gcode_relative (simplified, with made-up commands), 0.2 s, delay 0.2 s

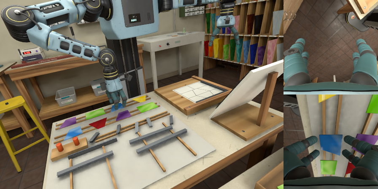R 234 -284 871, 0 0 -100, 98 -19 0, 53, tips 19 -35 117, 19 35 118, -19 35 118, -19 -35 118. L 396 336 1040, 0 0 -100, -86 -51 0, 112, tips 19 66 131, 19 -66 131, -19 -66 131, -19 66 131. Base. Camera 818 -554 1211, -74 52 -43, 62 77 -13

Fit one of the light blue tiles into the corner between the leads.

T1 G91 G1 X-0.5 Y-0.2 Z-3.8 A0.0 B0.0 C0.0 S53.8
